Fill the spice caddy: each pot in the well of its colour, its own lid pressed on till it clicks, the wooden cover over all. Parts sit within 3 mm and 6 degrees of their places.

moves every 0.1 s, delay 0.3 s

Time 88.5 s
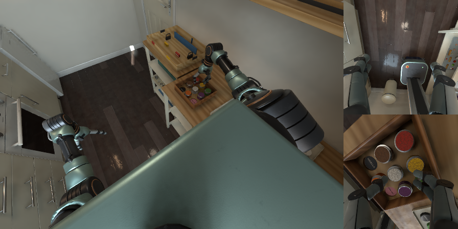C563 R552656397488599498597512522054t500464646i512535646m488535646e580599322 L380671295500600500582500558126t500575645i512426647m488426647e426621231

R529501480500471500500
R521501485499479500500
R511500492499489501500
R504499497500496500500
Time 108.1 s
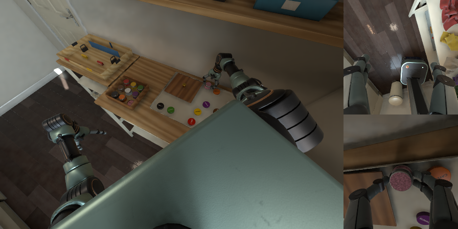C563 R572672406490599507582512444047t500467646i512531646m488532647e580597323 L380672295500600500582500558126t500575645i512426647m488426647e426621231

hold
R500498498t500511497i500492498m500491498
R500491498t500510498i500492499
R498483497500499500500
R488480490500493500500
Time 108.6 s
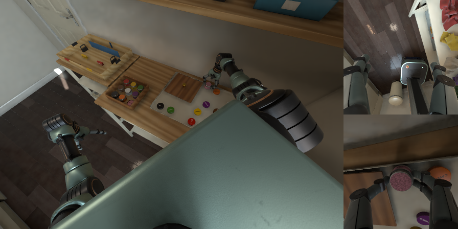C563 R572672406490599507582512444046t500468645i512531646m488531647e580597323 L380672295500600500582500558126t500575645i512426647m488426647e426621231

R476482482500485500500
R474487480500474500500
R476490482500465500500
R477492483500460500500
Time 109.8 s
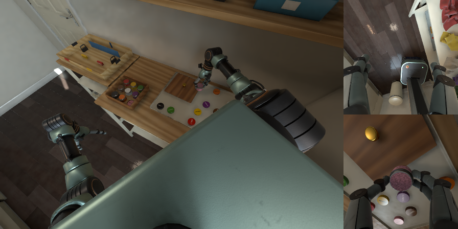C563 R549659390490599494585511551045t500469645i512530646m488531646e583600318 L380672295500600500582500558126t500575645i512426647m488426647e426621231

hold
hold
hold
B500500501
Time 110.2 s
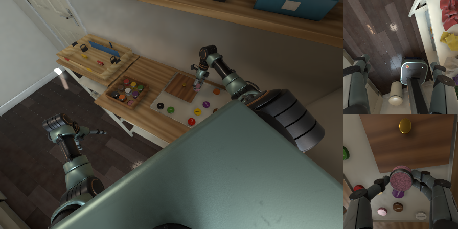C563 R544655386493599491560511579045t500469645i512530646m488531646e580602319 L380672295500600500582500558126t500575645i512426647m488426647e426621231

B502503508
B506508521
B510514536
B512520550
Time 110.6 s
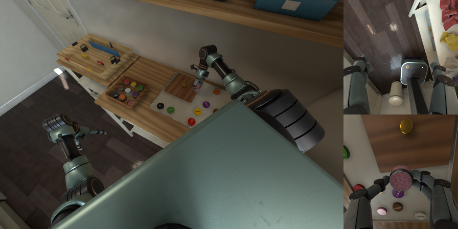C563 R544655386493599490560512579045t500469645i512530646m488531646e580602319 L380671295500600500582500558126t500575645i512426647m488426647e426621231

B515524561
B516526566
B517528569
B517528571
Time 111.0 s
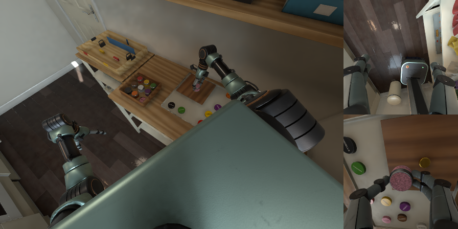C563 R543656386493599490560512579045t500469645i512530646m488531646e582602317 L379671295500600500582501558126t500575645i512426647m488426647e426621232

B516527569
B514524562
B512520551
B510514538
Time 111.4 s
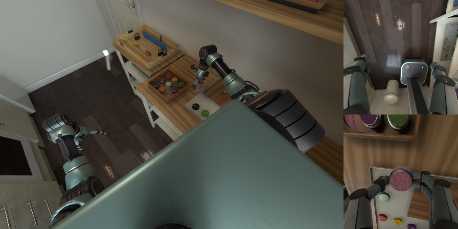C563 R544655386493599490560512579045t500469645i512530646m488531646e585602317 L380672295500600500582500558126t500575645i512426647m488426647e428621232

B506508524
hold
R504500500500500501500
hold
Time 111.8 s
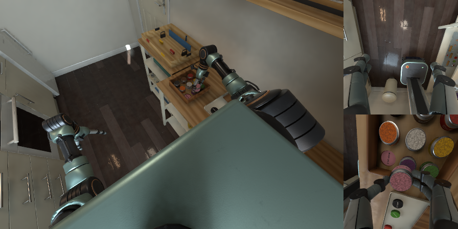C563 R545655386494599491560511579045t500469645i512530646m488531646e584602318 L381672295500600500582500558126t500575645i512426647m488426647e429621231

hold
hold
hold
hold
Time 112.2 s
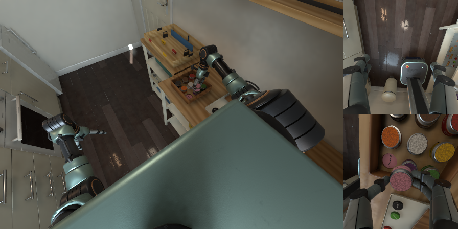C563 R544655386493599490560512579045t500469645i512530646m488531646e579602319 L380671295500600500582500558126t500575645i512426647m488426647e425621230

hold
hold
hold
R495498495500493500500
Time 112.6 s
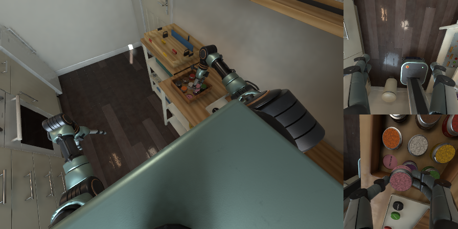C563 R544655386493599490560512579045t500469645i512530646m488531646e580602319 L380672295500600500582500558126t500575645i512426647m488426647e426621231

R490498491500486500500
R485499488500479500500
R484499485500474500500
R485499486500476500500
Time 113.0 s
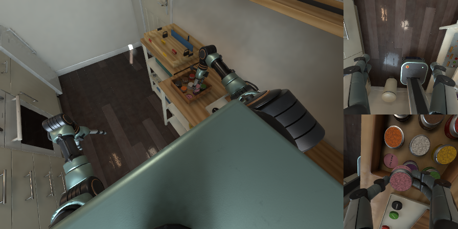C563 R543655385493599490555512583045t500469645i512530646m488531646e579602319 L380672295500600500582500558126t500575645i512426647m488426647e426621231

R490499490500483500500
R494499494500491500500
R498499497500497500500
hold
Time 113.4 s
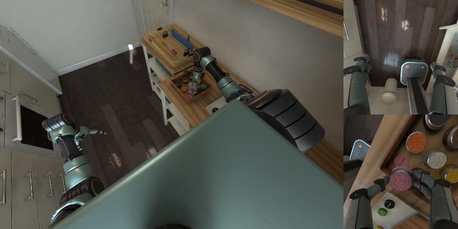C563 R537656380497599488524512596045t500469645i512530646m488531646e576606317 L380672295500600500582500558126t500575645i512426647m488426647e426621231

hold
R495506500
R490513500
R491519500500499500500
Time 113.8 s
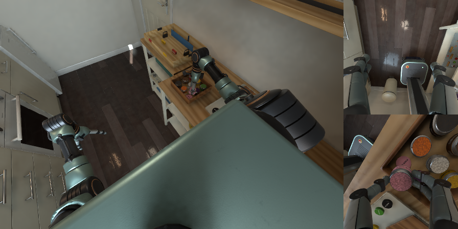C563 R536656380498599488519512597045t500469645i512530646m488531646e575607317 L380672295500600500582500558126t500575645i512426647m488426647e426621231

R495521499
R498520498
R500517498
R501512499
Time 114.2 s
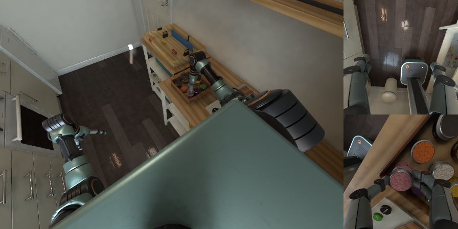C563 R533663380498599488518513598045t500469645i512530646m488531646e570610316 L380672295500600500582500558126t500575645i512426647m488426647e426621231

R501507499
R500504499
R500503498
R500501498
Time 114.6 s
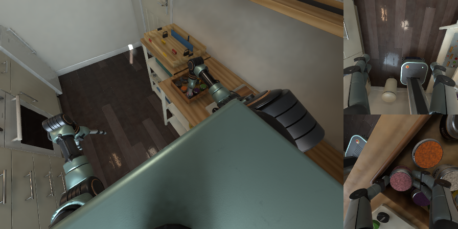C563 R532670380498599488518512598045t500469645i512530646m488531646e567612315 L380672295500600500582500558126t500575645i512426647m488426647e426621231

hold
hold
Rt500505499i500496499m500496499
R500499499t500501500i500500501m500500501
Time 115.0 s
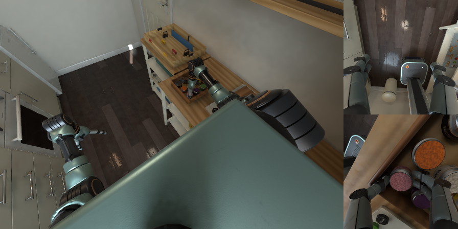C563 R533671380498599488518512598045t500468645i512530646m488531646e567612315 L380672296500600500582500558126t500575645i512426647m488426647e426621231

R500498499t500499500i500502500m500502500
Rt500497500i500503500m500503500
R500498499t500497500i500503500m500503500
R500496499m500502500
R500488499i500502500
R501479499t500499500
R504468500
R510462503500502500500t500499500
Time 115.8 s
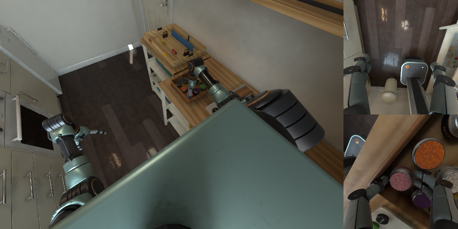C563 R533670380498599488518512598052t500465645i512534647m488535647e567612315 L380672295500600500582500558126t500575645i512426647m488426647e426621231

R522472509501511500500
R534489513502522500500
R539497515502532499500
R537498515503537499500
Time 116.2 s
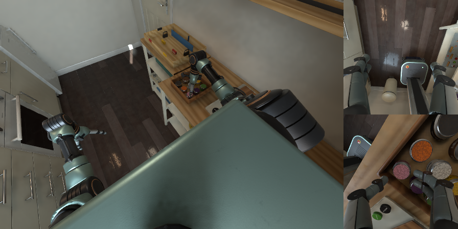C563 R535658381498599488519512597054t500464645i512535647m488535647e572608317 L380672296500600500582500558126t500575645i512426647m488426647e426621231

R535499514503539498500
R535499514503539497500
R534499513502538497500
R535499514502539497500
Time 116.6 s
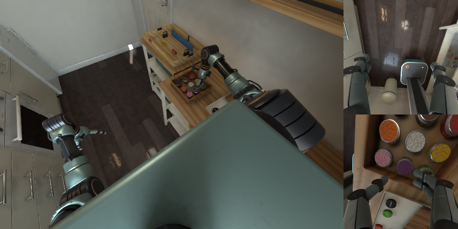C563 R549656388495600493558509581054t500464645i512535647m488535647e583600318 L380671295500600500582500558126t500575645i512426647m488426647e426621231

R536500514502540497500
R534500514501539497500
R527501511500532497500
R520502507500523497500
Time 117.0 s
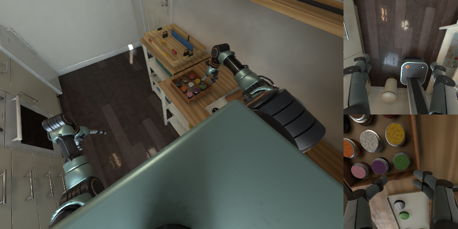C563 R565656395497600499594504535054t500464645i512535647m488535647e589594319 L380672296500600500582500558126t500575645i512426647m488426647e426621231

R511501503501513498500
hold
hold
R499498498500500500500
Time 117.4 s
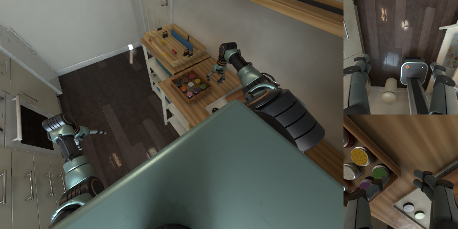C563 R577657400500600499599500487054t500464645i512535647m488535647e588592322 L380672295500600500582500558126t500575645i512426647m488426647e426621231

hold
hold
hold
B500498493
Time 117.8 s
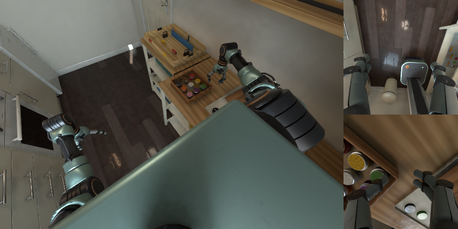C563 R578657401501600500599499483054t500464645i512535647m488535647e588592322 L380671295500600500582500558126t500575645i512426647m488426647e426621231

B499495481
B497492467
B496490455
B495487444
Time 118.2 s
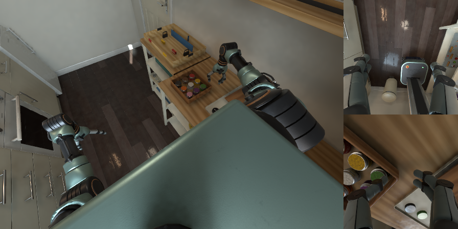C563 R578657401501600500599499483054t500464645i512535647m488535647e589592322 L380672296500600500582500558126t500575645i512426647m488426647e426621231

B495485435
B494483430
B493483425
B493483425
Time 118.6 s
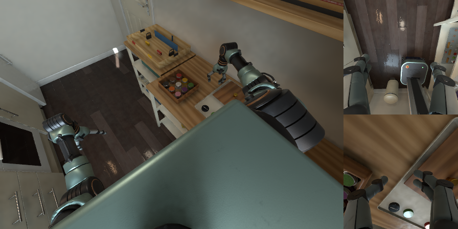C563 R578657401501600500599499483054t500464645i512535647m488535647e589592322 L380672295500600500582500558126t500575645i512426647m488426647e426621230

B494483427
B495484432
R499498498 B495485437
B495488448
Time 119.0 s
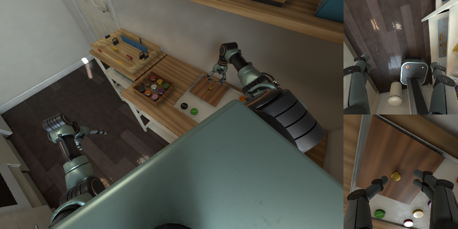C563 R578657401501600500599499483054t500464645i512535647m488535647e588592321 L380672295500600500582500558126t500575645i512426647m488426647e426621230

B496491459
B498494472
B499496485
hold
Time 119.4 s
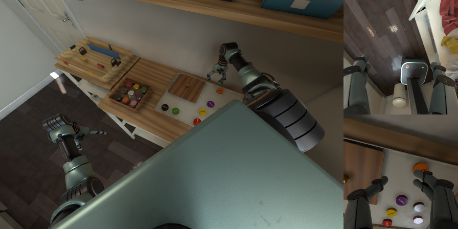C563 R578657401501600500599499483054t500464645i512535647m488535647e588592321 L380671295500600500582500558126t500575645i512426647m488426647e425621230

hold
hold
hold
hold
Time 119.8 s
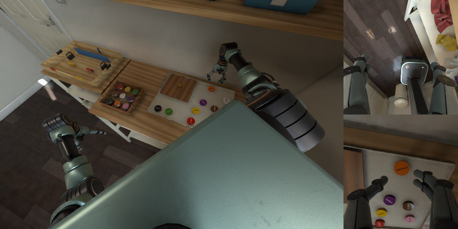C563 R578657401501600500599499483055t500464645i512535647m488535647e588592322 L380672295500600500582500558126t500575645i512426647m488426647e425621231

R504516497t500497500i500504500m500504500
R506531496
R504530497t500497500i500503500
R501522498
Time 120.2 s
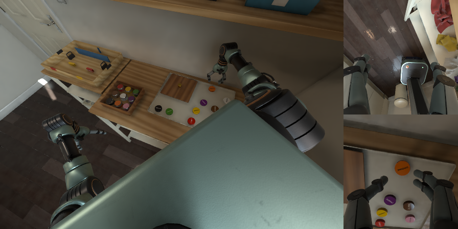C563 R578657401501600500599499483055t500464645i512535647m488535647e588592322 L380672295500600500582500558126t500575645i512426647m488426647e426621231

R500517498
R500515498
R500511498
R500506499
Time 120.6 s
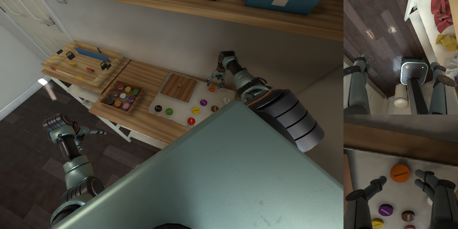C563 R580670400501600500599499483061t500460645i512539647m488539647e583596322 L380672295500600500582500558126t500575645i512426647m488426647e426621231

R500502499
hold
hold
R499500498t500504500i500496500m500496500
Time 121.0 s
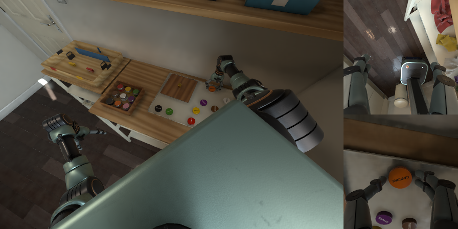C563 R580675400501600500599499483061t500460645i512539647m488539647e580598323 L380672295500600500582500558126t500575645i512426647m488426647e426621231

Rt500512500i500488500m500488500
R499501498t500512500
Rt500501500i500499500m500499500
Rt500503499i500499499m500498499
